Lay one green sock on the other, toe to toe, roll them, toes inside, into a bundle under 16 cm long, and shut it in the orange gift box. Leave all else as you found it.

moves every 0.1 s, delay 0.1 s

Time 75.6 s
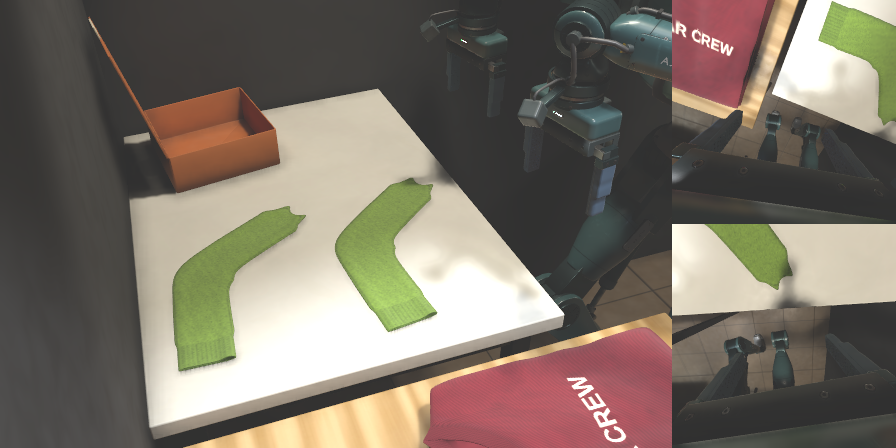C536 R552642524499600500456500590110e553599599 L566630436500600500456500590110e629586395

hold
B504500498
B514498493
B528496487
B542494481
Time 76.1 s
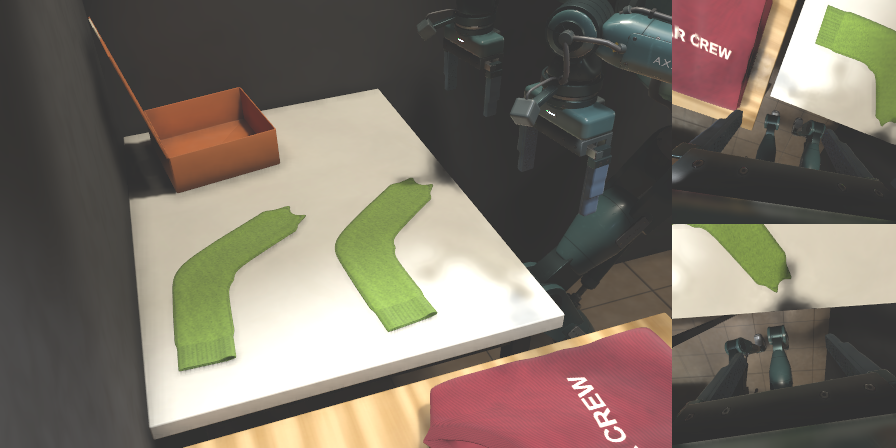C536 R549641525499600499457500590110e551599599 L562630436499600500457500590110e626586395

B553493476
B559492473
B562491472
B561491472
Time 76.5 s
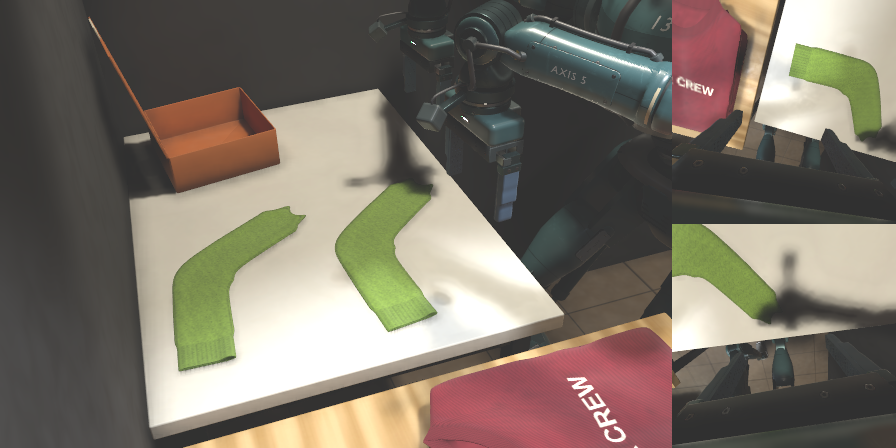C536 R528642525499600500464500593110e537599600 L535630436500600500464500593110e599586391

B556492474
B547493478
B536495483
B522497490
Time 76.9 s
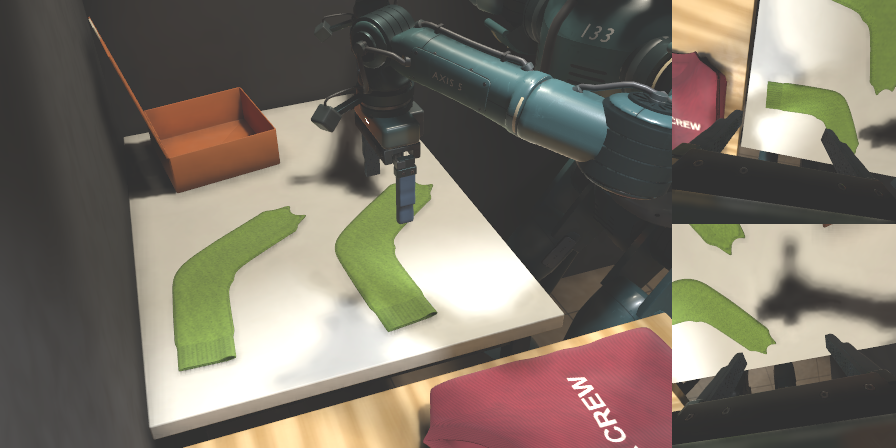C536 R507642528500600500471500596110e521599601 L507631438500600500471500596110e566586389

B509499496
hold
hold
hold
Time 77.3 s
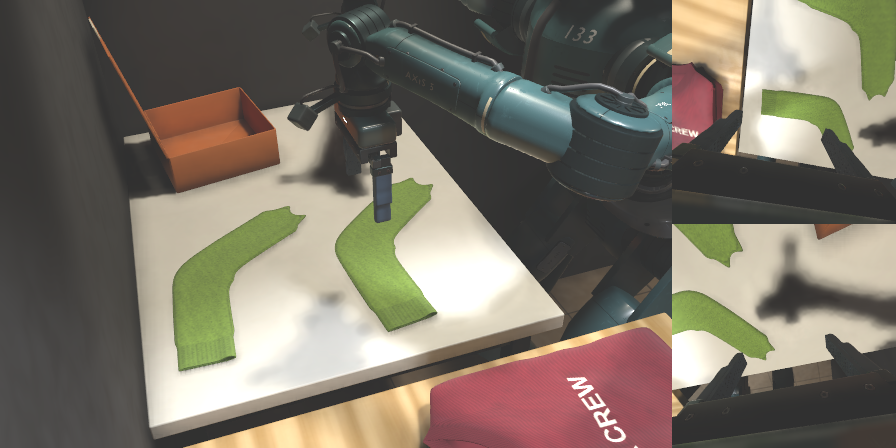C536 R504641529499600500472500596110e517599602 L503630439500600500472500596110e558586388

hold
hold
R499501499500501500491 L498501499500500501491
R490505492500507500500 L485508495499501503500
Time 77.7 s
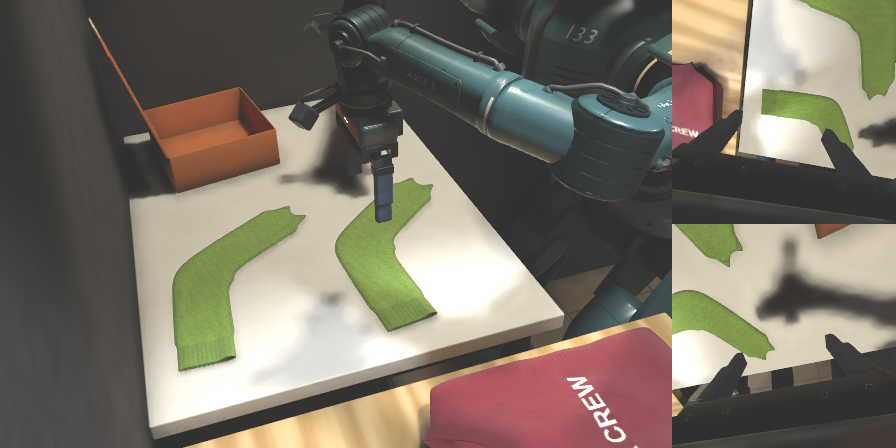C536 R504642529499600500472500596110e517599602 L503630439500600500472500596110e559586388

R481510485500514500481 L471516491499501505482
R477513481500518500500 L463520489498501507500
R477514481500519500472 L462521488498501508489
R477513481500519500500 L463519488498502508500
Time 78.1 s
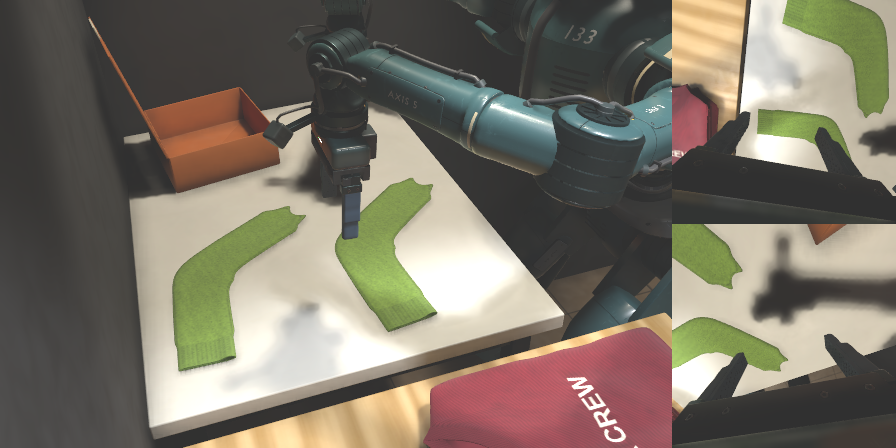C536 R496646522500600500492500600103e513600597 L491637435492600498473500596087e556589390

R476513481500518500473 L463519489498502508490e489508509
R476513481500518500500 L463520489498501508500e490508509
R477513482500518501482 L463519488498501508490e489510510
R477513481500518501500 L463519488498501508500e490511510
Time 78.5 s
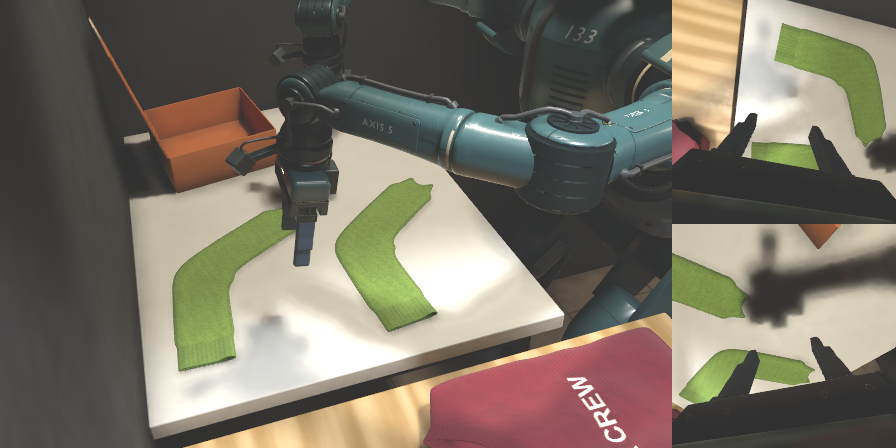C536 R486651515500600500519500598068e508601588 L475645430481598495475500597068e551593393

R477512481500518500490 L462519489498501508489
R477512481500518500500 L463519489498502508500
R477513481500518500489 L463519489498502508489
R476513481500518501500 L463519488498501508500
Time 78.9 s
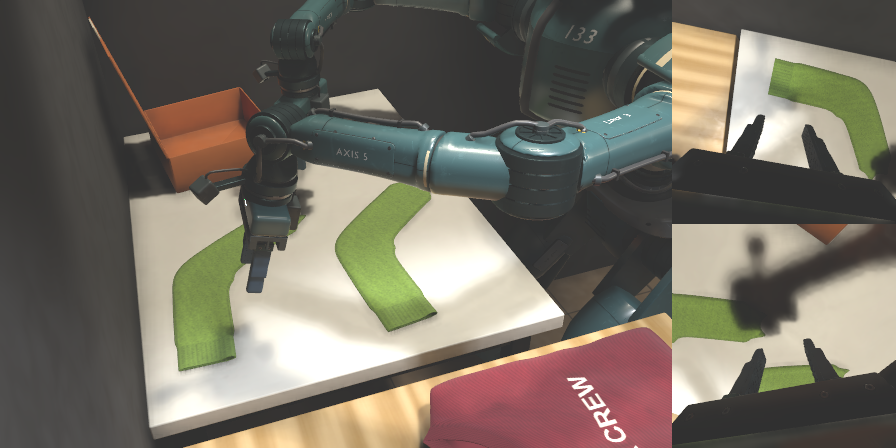C536 R477657507500600501544499590049e503603578 L460653425471595493478500598049e546598399

R476513482500518501489 L462519489498501508490
R477513481499518500500 L462518489499502508500
R478511482499517500500 L465517490499502508500
R486507489500511501500 L478511493
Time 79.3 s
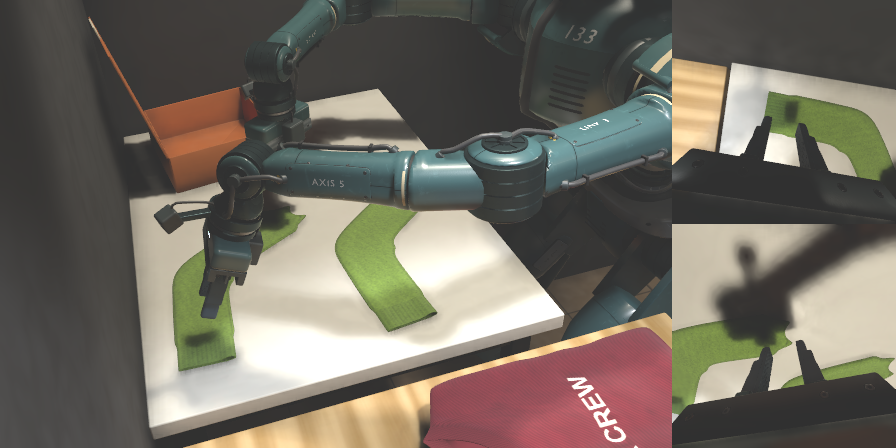C536 R467662499501600500566500575034e500606567 L444661420461592492480500598034e540606408

L491503498499500503500
R500500500
hold
R500502499 L500503500
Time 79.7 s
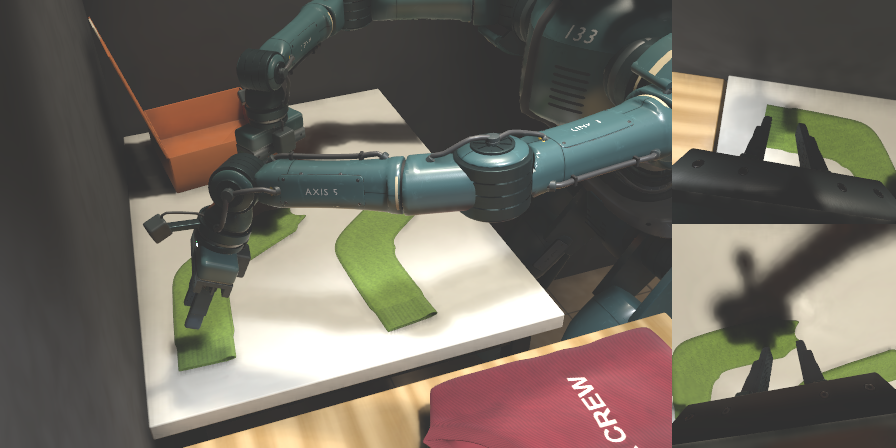C536 R464664497500600500571500570034e500607563 L440663419457590491480500598034e538608412

R499513498500499500500 L501514499
R499526497500498500500 L503527498e501511498
R499533496500497500500 L503534498e500513500
R499533496 L502532498
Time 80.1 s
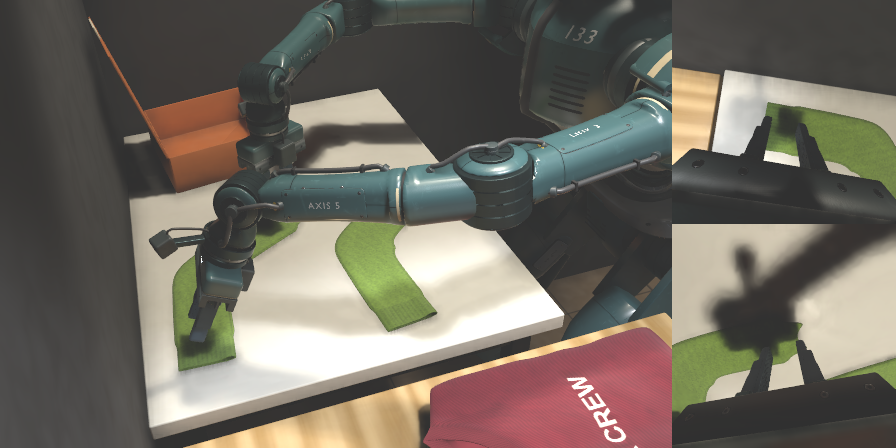C536 R464671496500600500570500572034e500609562 L441670419457590491480500598034e538611412

R499525497500499500500 L502524499
R499516498500499500483 L501516500500500500483
R497507497 L499507503
R495505496500500500490 L499505507500500499490
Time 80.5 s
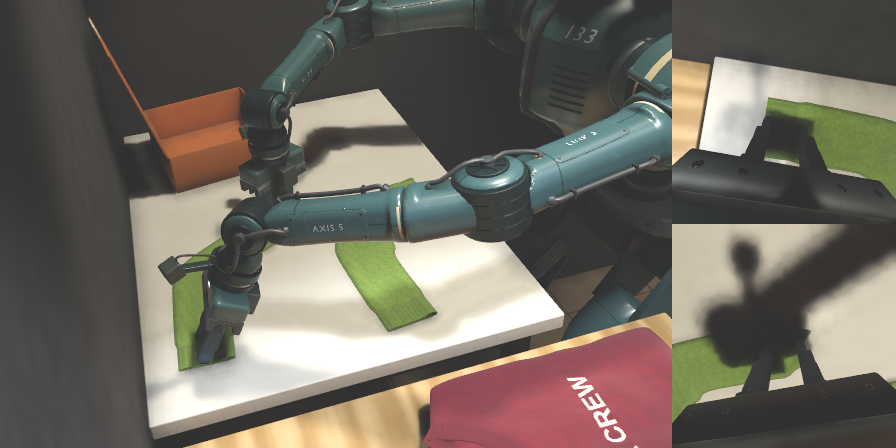C536 R463679494499600500568500573029e500614560 L442679418457590491480500598029e539616412

R494504495500500499490 L498505509500500499490
R495504495500500499491 L499505508500500499491
R497504496500500499490 L499505505500500499490
R499504499501500500493 L500505502500500499493
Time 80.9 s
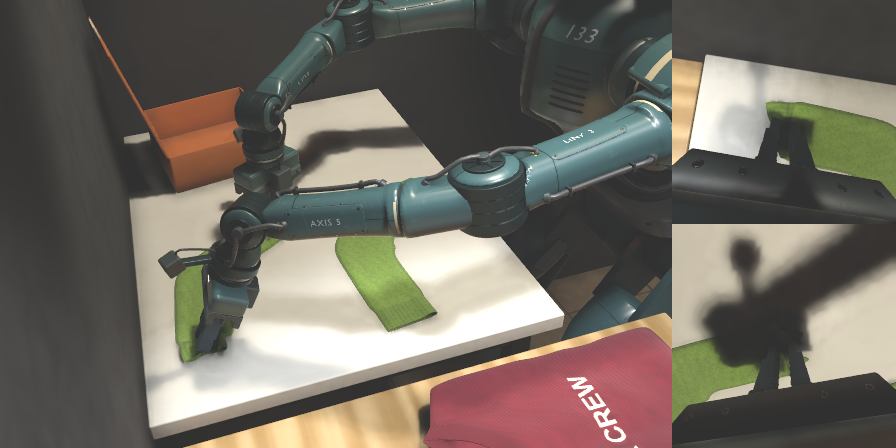C536 R461679492500600499568501573011e500615557 L441679422457590491480500598011e538616415

R500504500501500500494 L500505501500500500494
R500504500500500499495 L500504501501500500494
R500504501500500499500
L500505500500500499500
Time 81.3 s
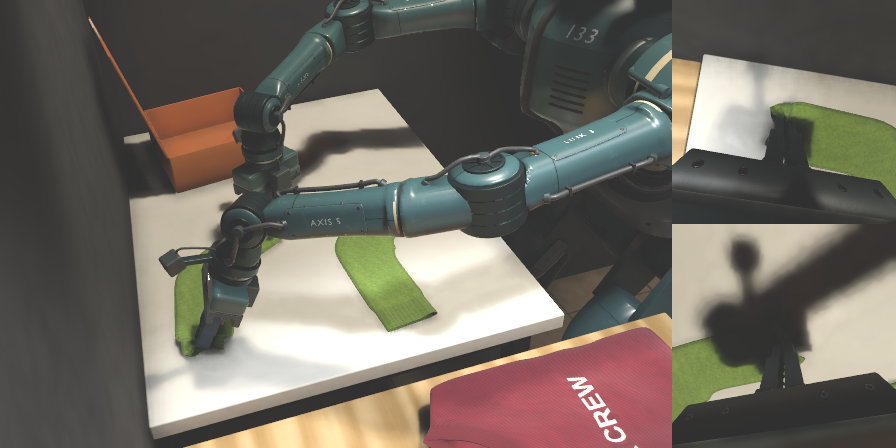C536 R461679492500600499568501573004e500615556 L441679422456590492480500598004e538616415

hold
R500504501501500499490
hold
hold
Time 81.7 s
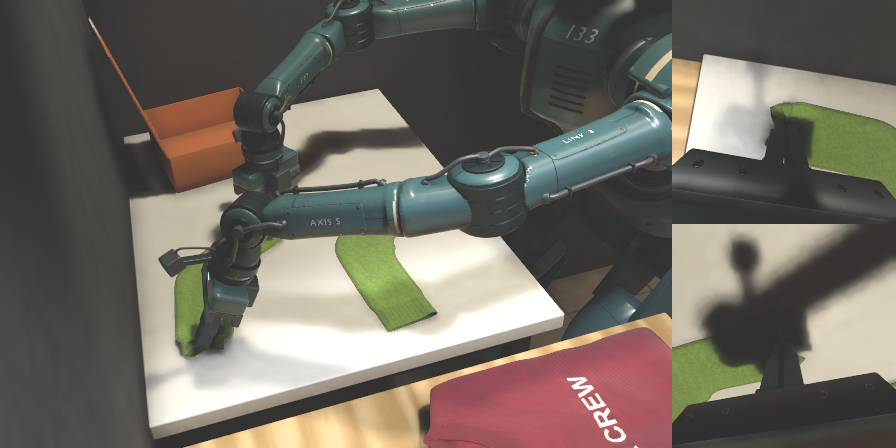C536 R461679492500600500568500573004e500615556 L441679422457590491480500598004e538616415

hold
R507485499 L507485498
R514465497 L514465495
R521453494e499474508 L521452492e516469464
R527456493 L528455492e520470464
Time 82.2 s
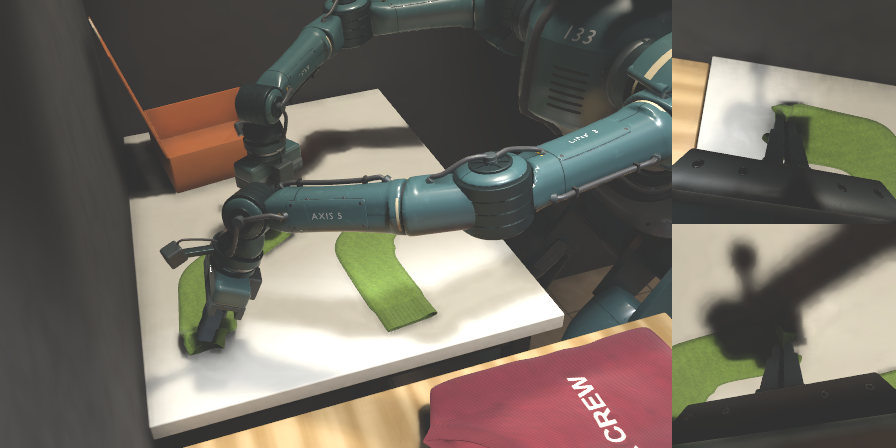C536 R464673491500600500568500573004e499611557 L443672421457590491480500598004e540612409

R534467491 L536467491e526477461
R540476492 L542476491e531481461
R542485501500498500500 L546484499500498499500
R539493514500497500500 L548493510500496499500
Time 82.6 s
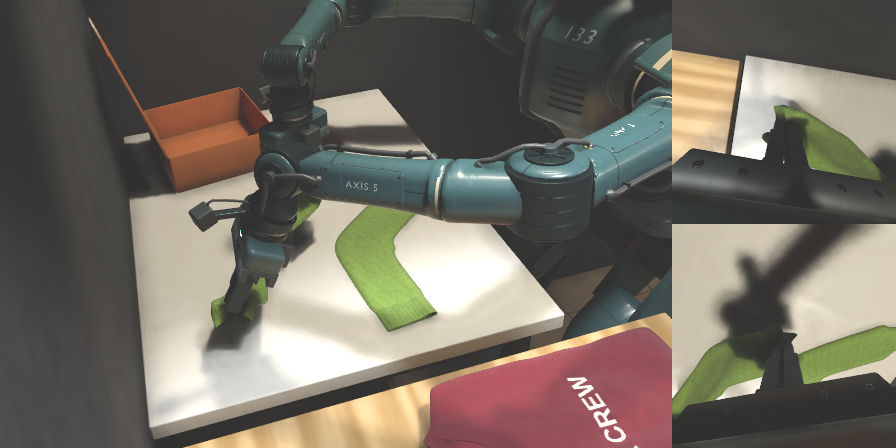C536 R477658488500600500568500573004e500603560 L457657418457590491480500598004e550601393

R534497524500496499500 L547498520500494499500
R532500530500495499500 L545500525500494499500
R531502532501495499500 L544502527500494499500
R530503533501495499500 L544502528500493500500e506494496
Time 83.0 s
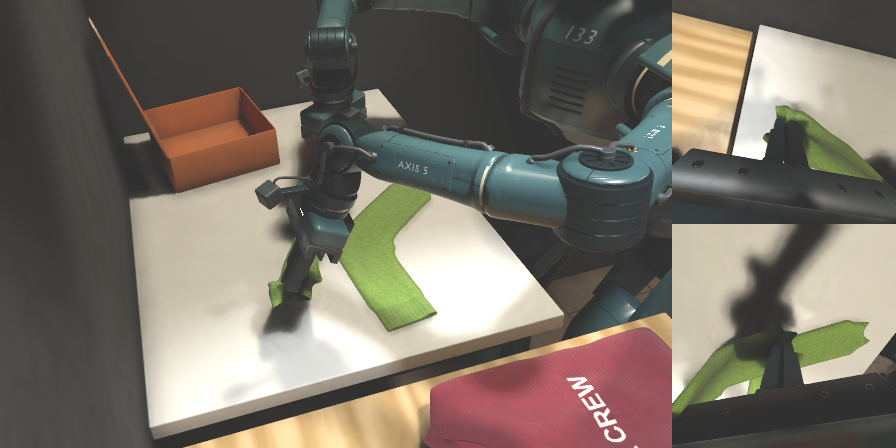C536 R493656496499600499564501577004e501602571 L477655424458590488473500596004e559599385

R530502532500495499500 L544502528500493500500e503492499
R528502530500495500500 L541502526500494499500
R518501519 L526502516500496499500
L509500506
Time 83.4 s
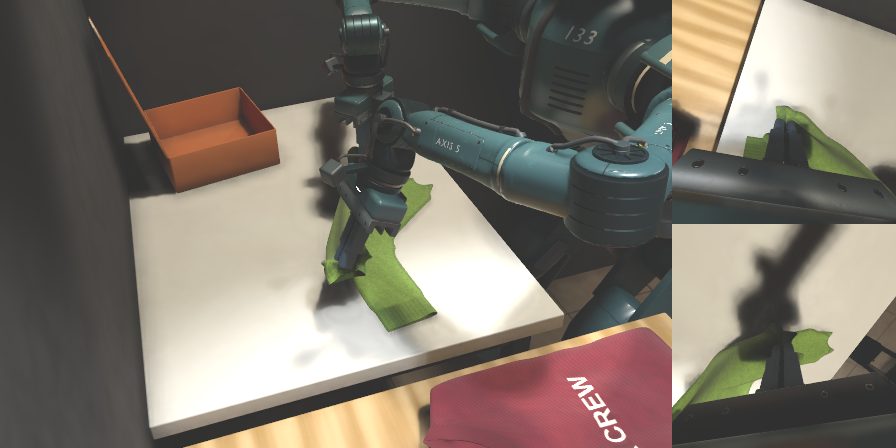C536 R505656510499600499558501581004e506603585 L495656436459590484465500594004e561596383

hold
hold
hold
hold
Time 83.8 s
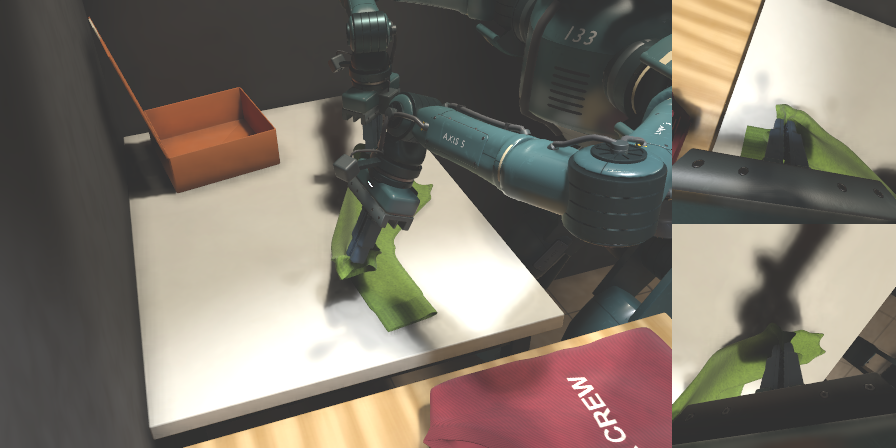C536 R507657511500600500558500582004e507603587 L497656437459590484463500593004e561596384

hold
hold
R509511499 L511511500500501500500
R518521497 L521521500500502500500
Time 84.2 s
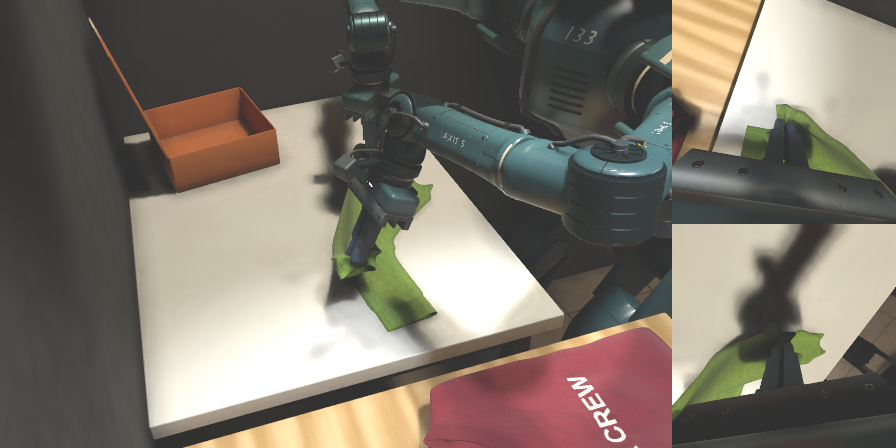C536 R507657511500600500558500582004e507603587 L497656437460590484463500593004e561596384

R522525496500499500500 L525526500
R521524496 L522525499500501500500
R519525497e497508494 L520525499
R516525498e498509494 L517525498e505511496
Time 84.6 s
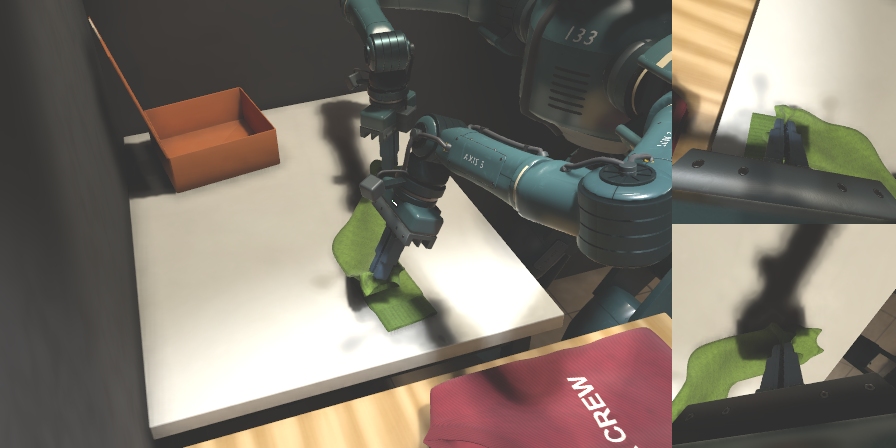C536 R515666510499600500557500582004e506608584 L506665437459590485465500594004e564601380

R512524498 L513525498
R510523499 L509523498
R506519499 L505520499
R502512500500500500515 L502512499500500500514
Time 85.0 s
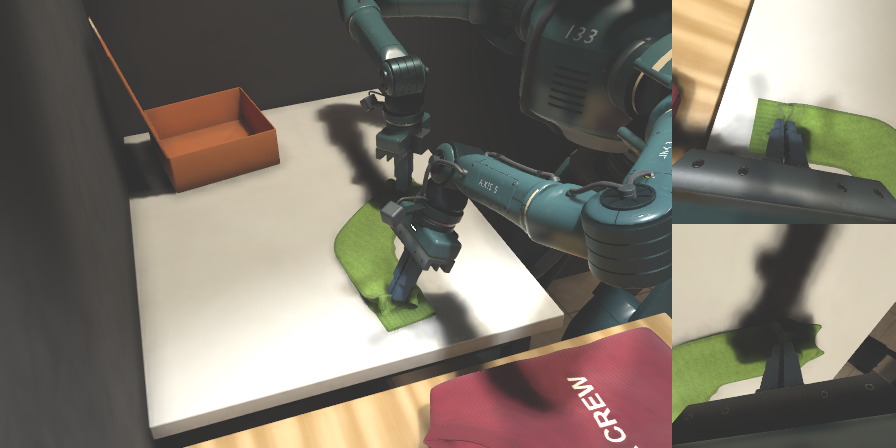C536 R520676509500600500557500582004e505613582 L512676437459590485466500594004e566606379

R502506503 L501506496
R504503507500500499530 L503505493500500499527
R505503508 L504505491
R505503508500500500530 L504505490500500499529
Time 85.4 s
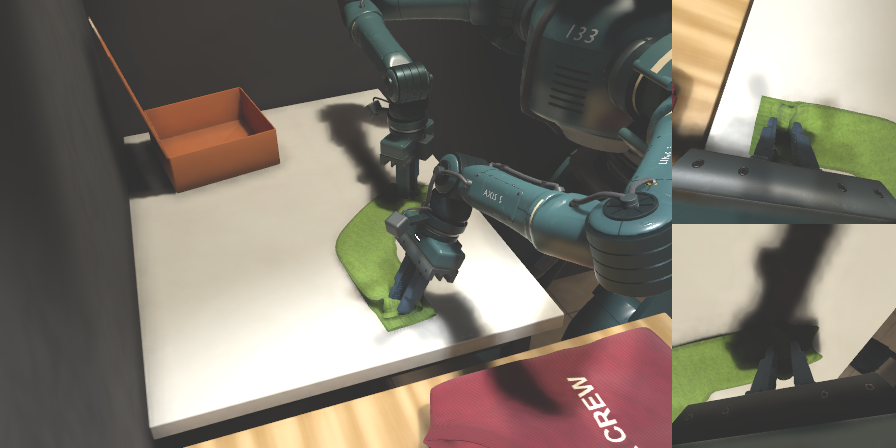C536 R522679510500600500557500582024e506614583 L513678435458590485466500594025e567608378

R505503508 L504505490
R505503508 L504505491
R503503505501500499500 L503504494
hold
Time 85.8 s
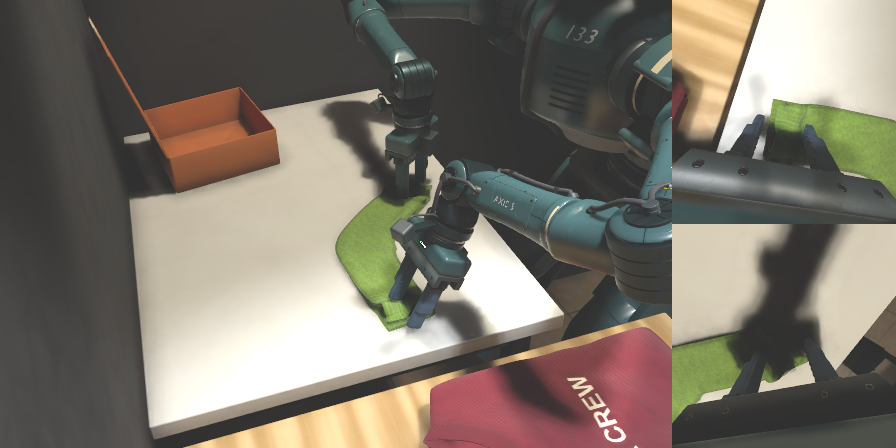C536 R524679513499600499557502582054e507614586 L514678432458590485466499594055e571608376

R501503502
hold
hold
R499482502 L501484500
R496463501501499499507 L501465504499502498500e500478501
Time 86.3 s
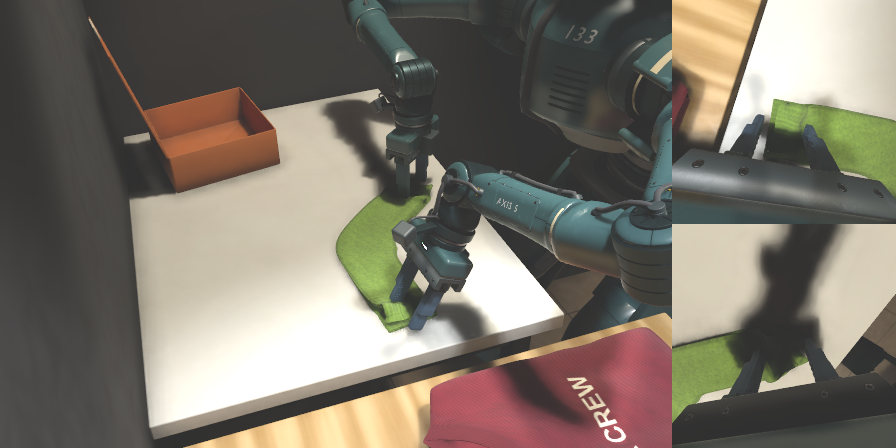C536 R524679514499600499557502582054e507614587 L515678431458590486466499594055e572608375

R485459499501496500500 L502462520499507496500
R473469499501493499511 L506475537498511494500
R464480498500491499500 L507489548497514493500
R462487497500491500507 L507497551497516492500
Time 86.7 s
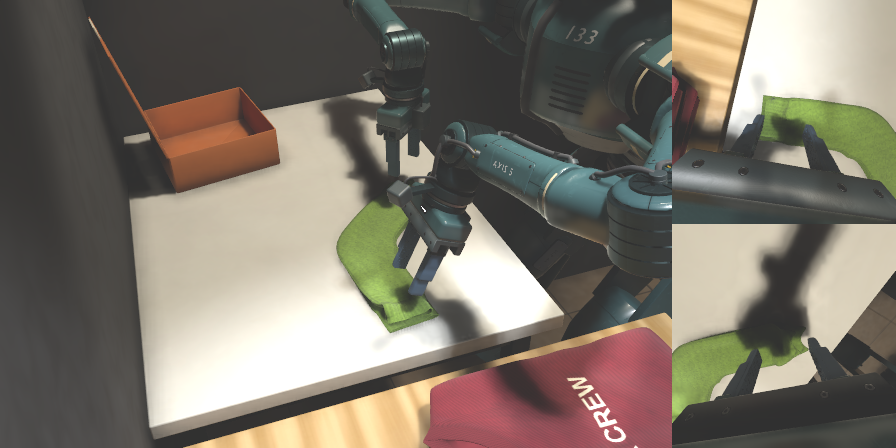C536 R518665514500600500553500585068e507607588 L516665439462591488474502597054e568600378

R462490497500491500500 L507499551497517492500e461493536
R461490497500490500507 L508499551498517492500e464494539
R461490497500490500500 L508499552498516492500e467495539
R461490497500490501507 L508500552498516492500e469499543
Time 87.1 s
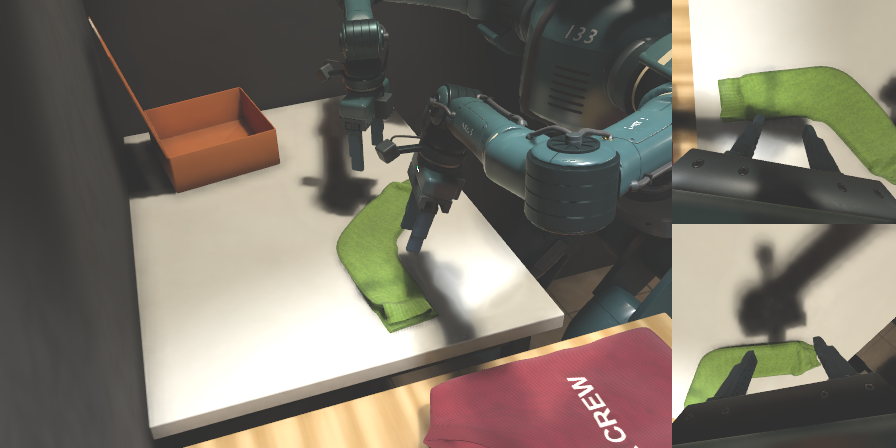C536 R502659513501600500540500591082e507605588 L519664460470595492498508600054e551597393

R461489497499491501500 L508499551498516493500e473499543
R461489497499491501507 L508500551498517492500e476501546
R461490497500490500500 L508499551498517492500e479503548
R461490497500490500507 L508499551498516492500e483502548
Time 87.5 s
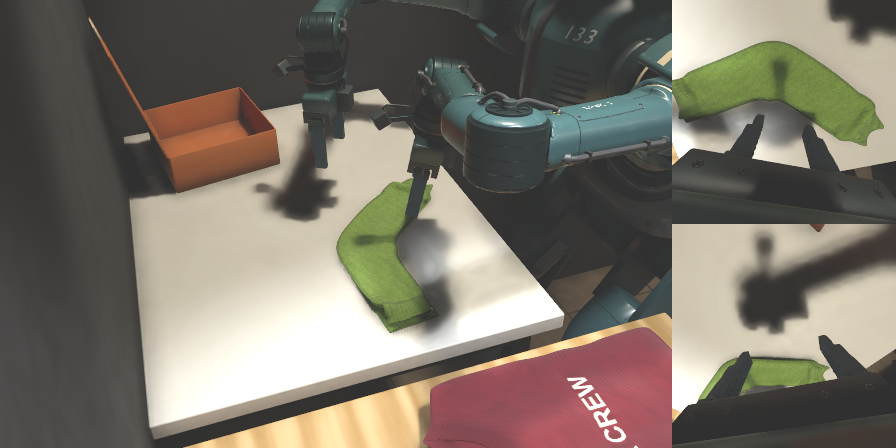C536 R486655511500600500528500596096e506603584 L523664482479598494523511597054e539597411

R461490497500490501500e494494483 L508500551498516492500
R461489498500490501507e495493484 L508499551498516493500
R460489497500491501500e494494480 L508499551498516493500
R463491497500491500500e495497480 L508499547498515493500
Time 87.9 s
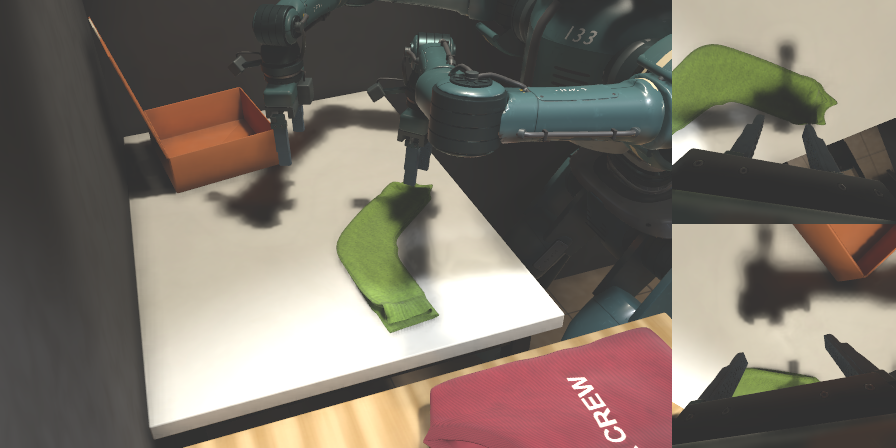C536 R471651510500600500515500599107e503601577 L526664501488599494544510589054e533598432

R477495498e498497488 L505499529499510495500
R492498500500498501500 L502500510
hold
hold
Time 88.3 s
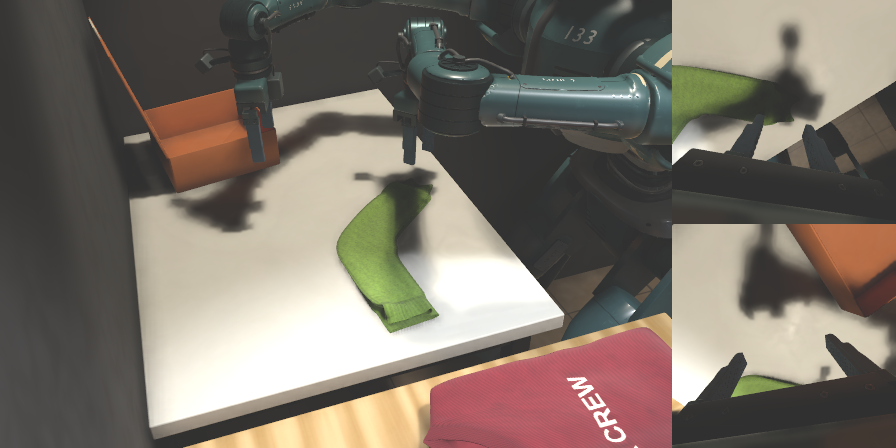C536 R459648510501600500505500600110e502599571 L528663517496600493560508580054e532600446

hold
R500500500 L500500500
L499508500500499500500
L497522500500498500500
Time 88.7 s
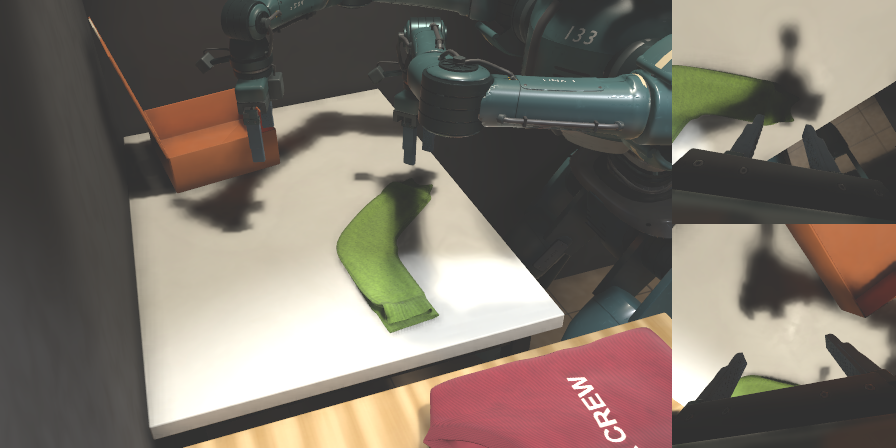C536 R459648510500600500505500600110e502599571 L528663517495600494559508580054e532600445

L495533501500496500500
L495535501500495500500
L497530500
L498521500
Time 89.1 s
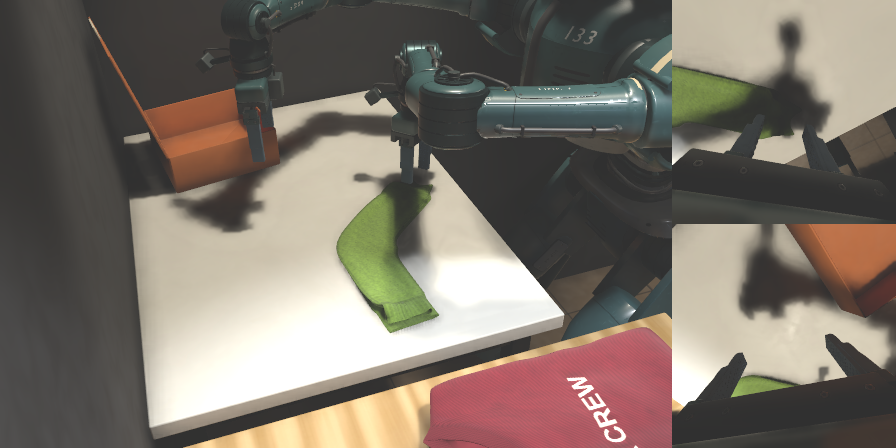C536 R459648510500600500505500600110e502599571 L527675517496600493555508583054e532606447

L498512498500500501482
L496508495
L494508491499499500465
L490507486
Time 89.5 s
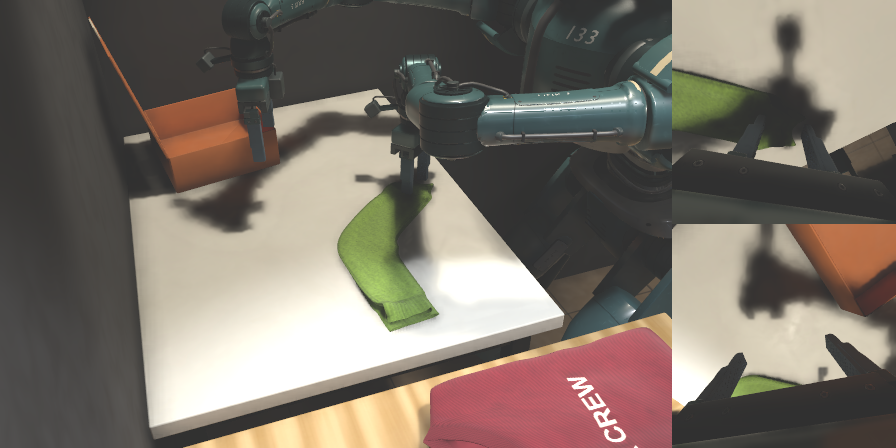C536 R459648510500600500505500600110e502599571 L527679518496600495555506583047e532609446

L491507486498500501464
L493507488
L493502488503500497500
L493491488511499492500
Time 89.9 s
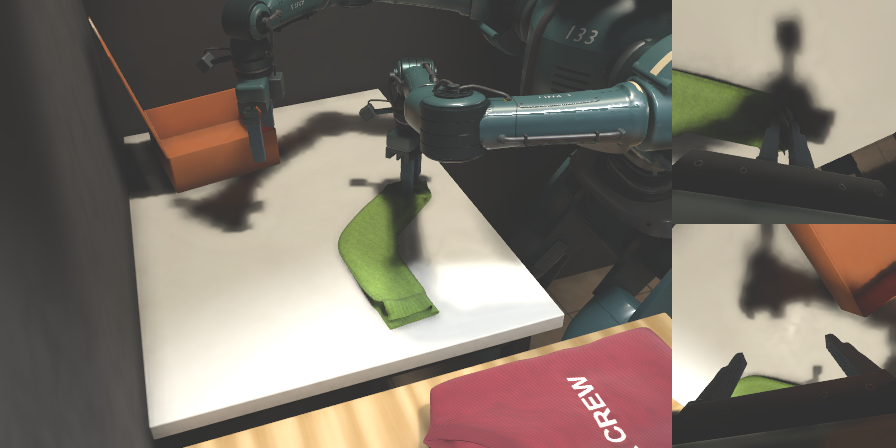C536 R459648510500600500505500600110e502599571 L524679513495600494555508583009e532608443

L492482488516499489500
L492477487518500489500e507506456
L491480485518500488500e509509459
L488486482518500488500e512514460
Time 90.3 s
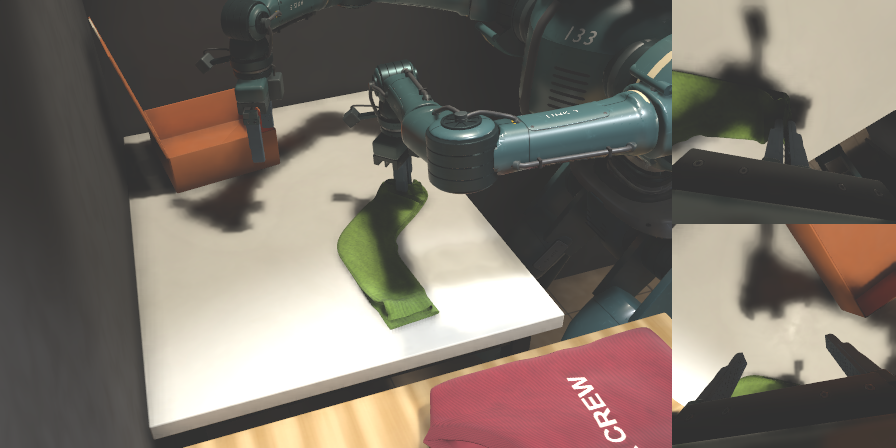C536 R459648510500600500505500600110e502599571 L521673508508599513554485583005e533611428

L487494480519500488500
L487500480518500489500
L488509481518500488500
L489516484518500488500
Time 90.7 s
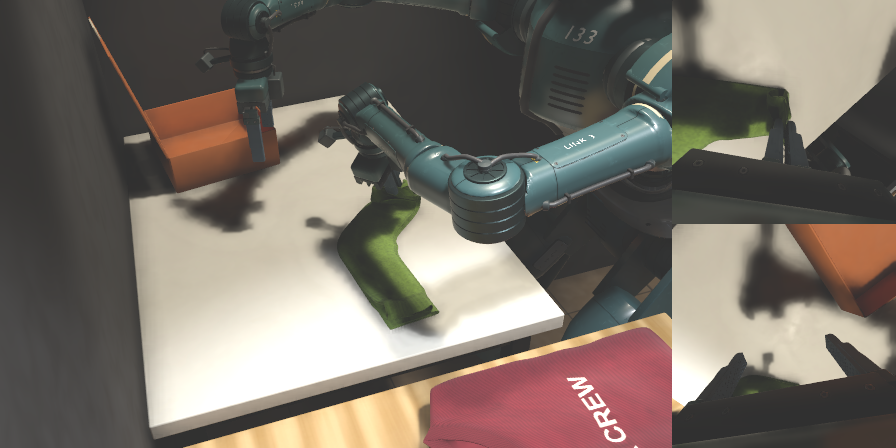C536 R459648510500600500505500600110e502599571 L516670500524589538549455575004e539619413

L492518488514500491500
L496514494507500496500
L499507498502500499516
L500503500
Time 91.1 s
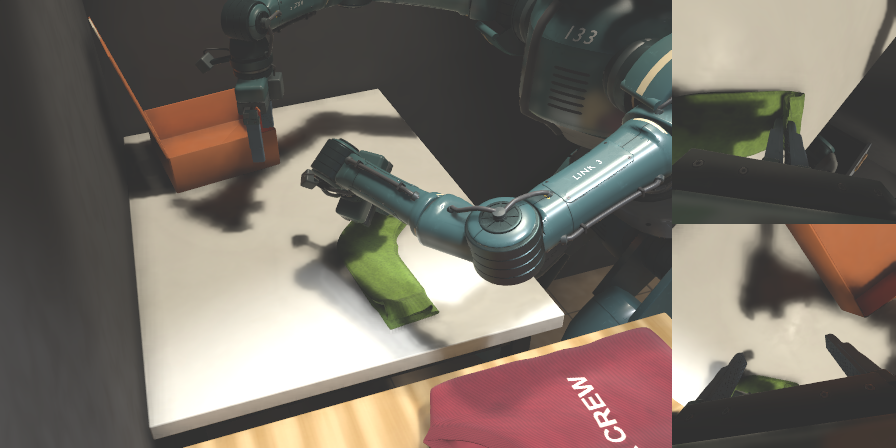C536 R459648510500600500505500600110e502599571 L512676495535576554541435564004e543630409

hold
hold
L498495497496500502509
L496479493492500505500
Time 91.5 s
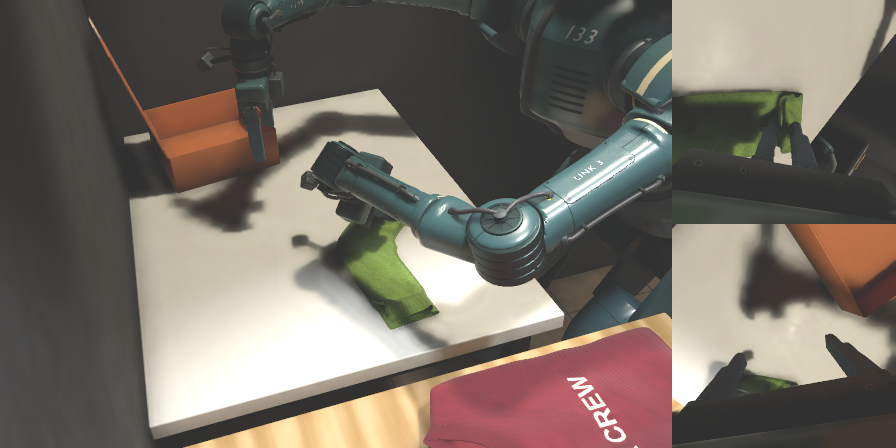C536 R459648510500600500505500600110e502599571 L512676495535576555541434563019e543630409

L496471493487500508509
L499470498482500511500e489460505
L502478502479500513507e487458513
L503483504478500514500e488460518
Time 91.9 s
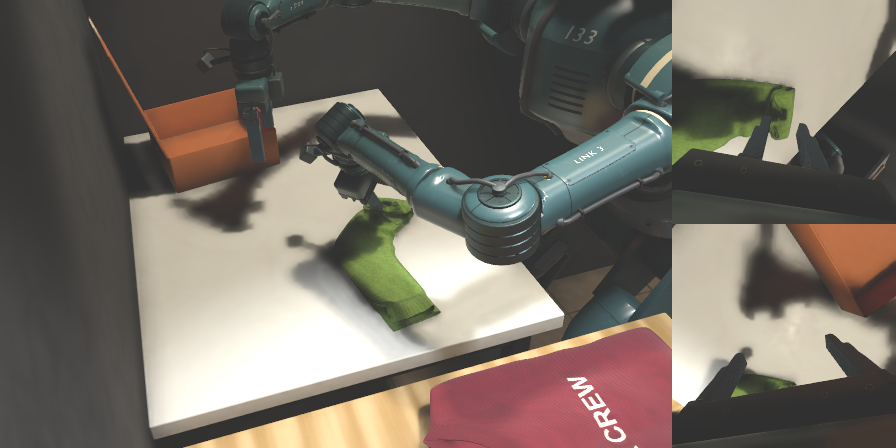C536 R459648510500600500505500600110e502599571 L511666493527587541547451573037e540619409

Re500499500 L505490507478500514503e488464525
L507496512478500514500
L510504515478500514500
L511508518478500514500
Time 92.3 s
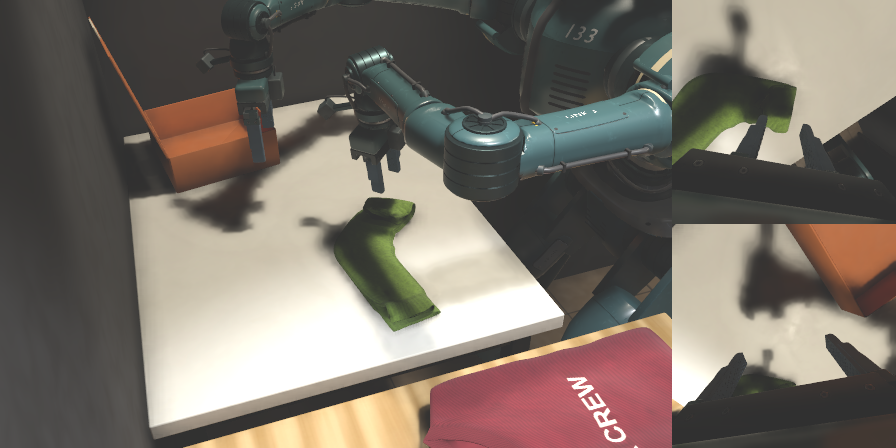C536 R459648510500600500505500600110e502599571 L513661496507599511554487583047e535603420

L509508515483500511500
L505504508492501506500
hold
hold
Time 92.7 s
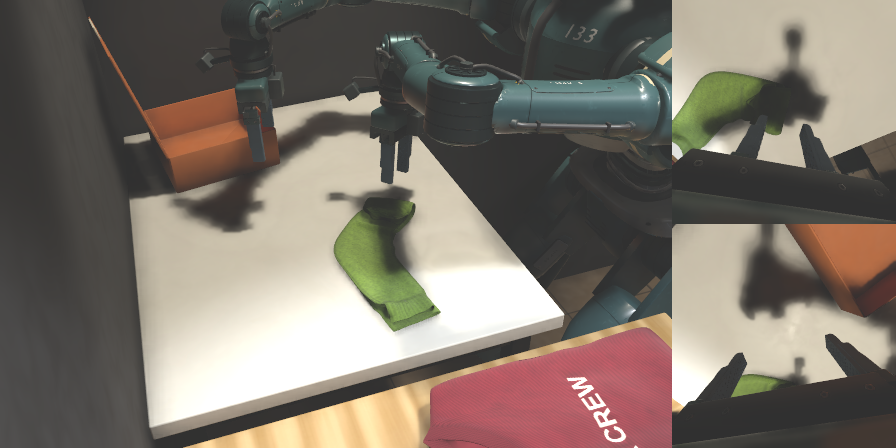C536 R459648510500600500505500600110e502599571 L517664502491599487554515583047e532597435

hold
L497514499500499499500
L494527497500498499500
L492533496500497500500
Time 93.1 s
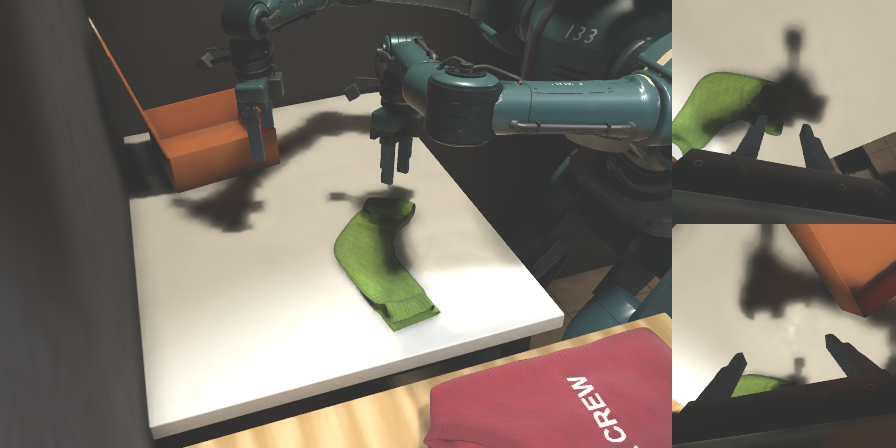C536 R459648510500600500505500600110e502599571 L516664502491599488554515583047e532598435

L492531497
L495524498500499500500
L498516499500499500486e500505501
L498507497
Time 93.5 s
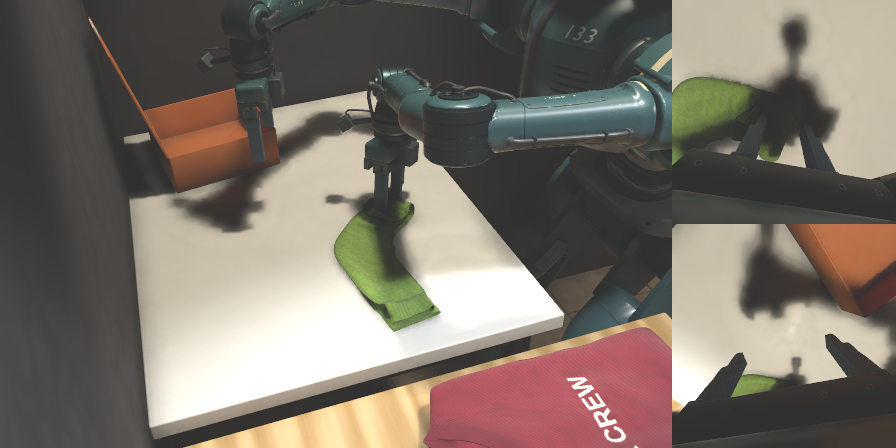C536 R459648510500600500505500600110e502599571 L513678500493599487551515584047e532606436

L495505493500500500474
L496505492
L496505493500500499490
L496505493500500499491
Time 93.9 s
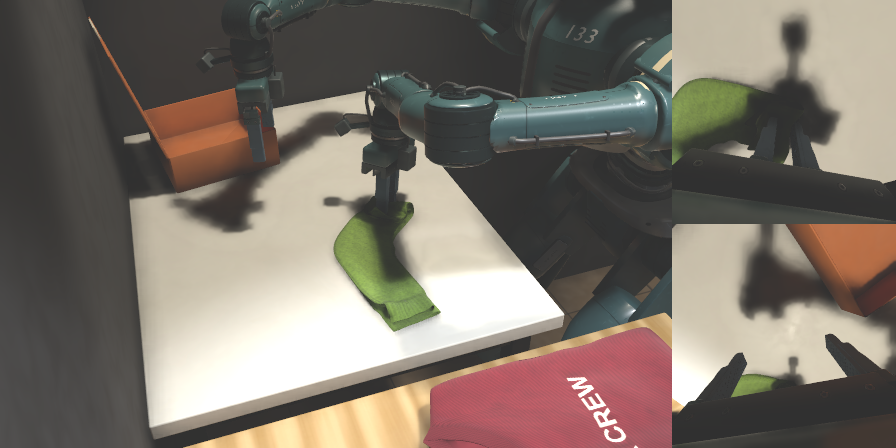C536 R459648510500600500505500600110e502599571 L512678498492599487551515585018e532605434

L495503491502500499492
L495493490509500495495
L494482488515500491500
L491476485519500489500
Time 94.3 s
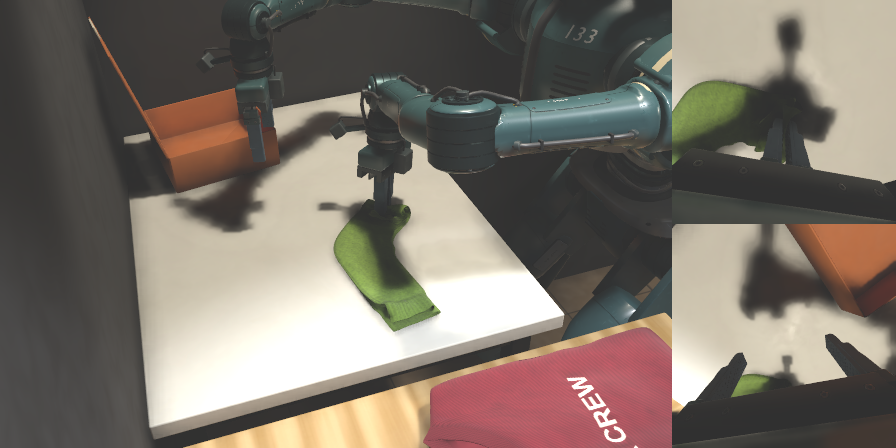C536 R459648510500600500505500600110e502599571 L510677495494599491551510585007e533605429

L489477482519500488500
L487483478519500488500
L485489475519500488500
L485497474520500489500
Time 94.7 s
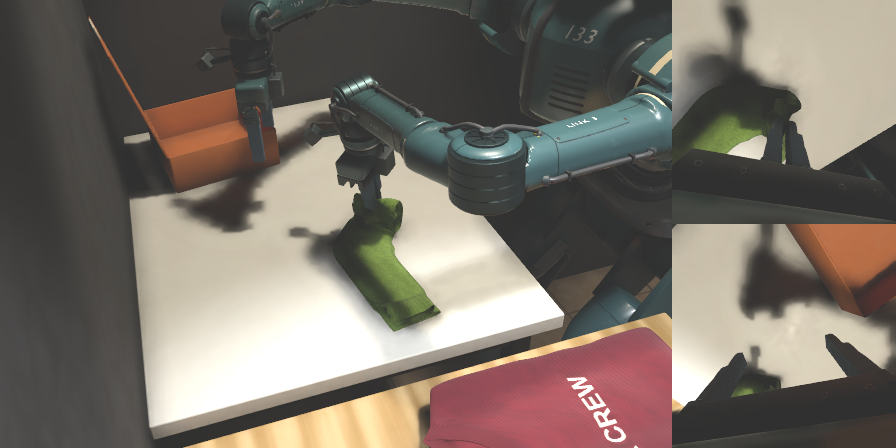C536 R459648510500600500505500600110e502599571 L506668488511598518550479584007e538609413

L485505476519500489500
L487514478518500489500
L488520482517500490500
L493519488511500494500
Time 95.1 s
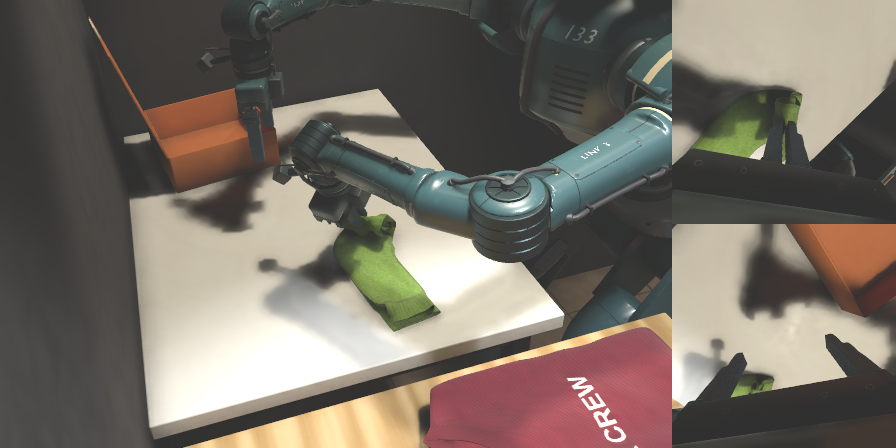C536 R459648510500600500505500600110e502599571 L499670477526586544544449574006e543619405

L497512496504500498514
L500505500
hold
hold
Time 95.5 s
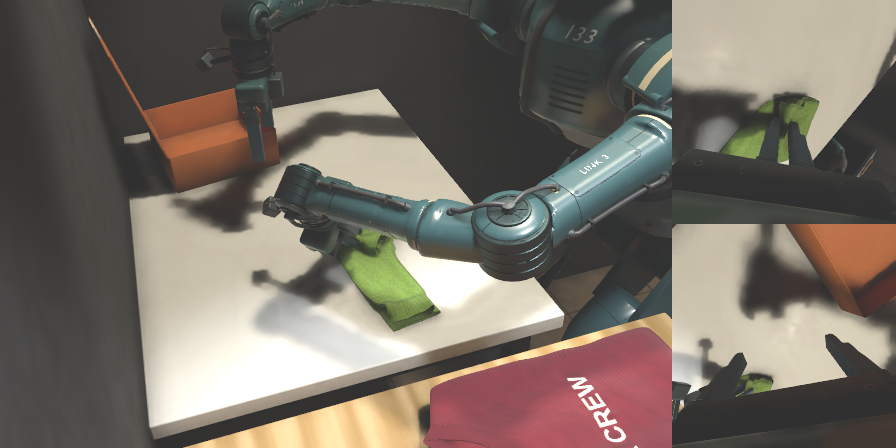C536 R459648510500600500505500600110e502599571 L497675474531579552541439568018e544625406

L499497499499500500508e500495499
L498484496496500502500e498485497
L496472494491500505509e498475495
L499469498486500509500e496469497
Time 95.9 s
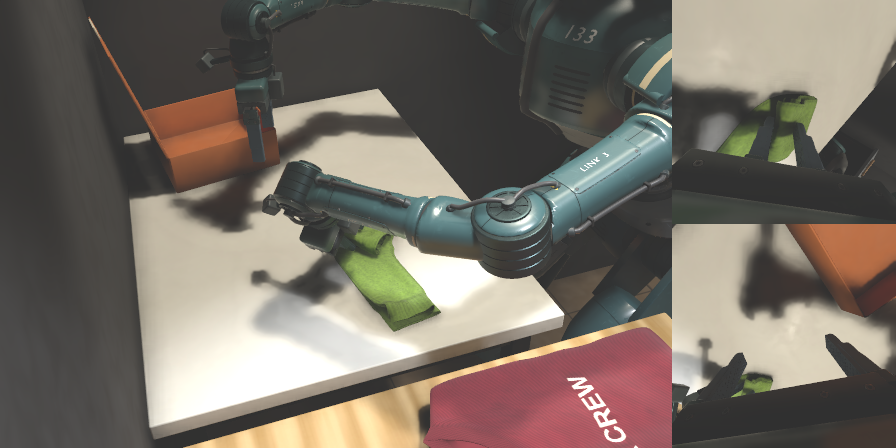C536 R459648510500600500505500600110e502599571 L497673474530581550542441569028e544622405

L503476505481500511508e495467502
L505482509479500512500e493468508
Re500501500 L506488511479500512505e492470513
L508495513479500513500
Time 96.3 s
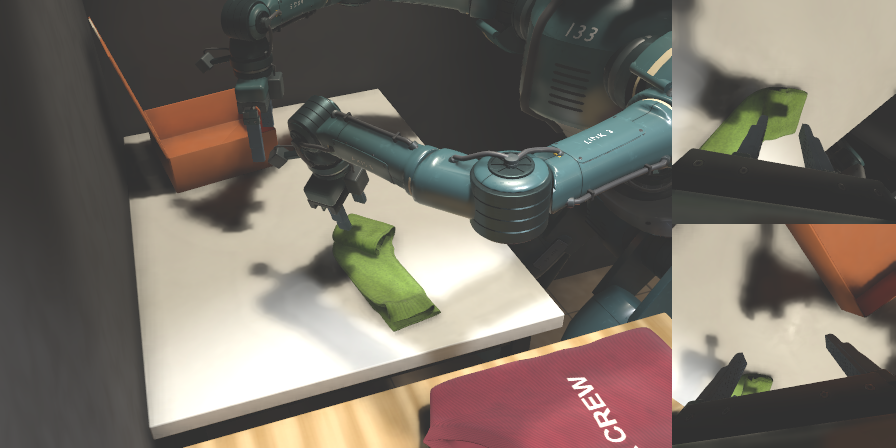C536 R459648510500600500505500600110e502599571 L498662475517594528548467581045e541609406

L510501516479501513505
L511505518479500512500
L510507517481500511500
L506505511488500507500
